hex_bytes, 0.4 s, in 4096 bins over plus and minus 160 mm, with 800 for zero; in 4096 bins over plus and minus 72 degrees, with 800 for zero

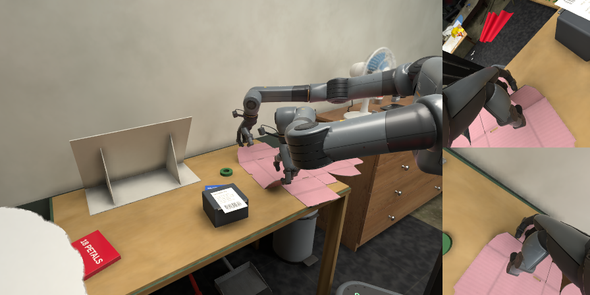R 99 522 1148, 16 92 -36, -34 39 85, 20, tips 17 20 108, 26 70 107, 6 44 75, -13 40 67. L 203 522 879, -16 91 38, -34 -41 85, 20, tips 17 -20 107, 26 -69 107, 6 -44 75, -13 -40 67. Base. Camera 592, -1 41 91, 100 3 0

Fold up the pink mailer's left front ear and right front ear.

804A2590B754800801CC980080080080682D8168008008008008008007FB5DB90A8AA7FF800CBE8008008008057CC808800800800800800800800800800
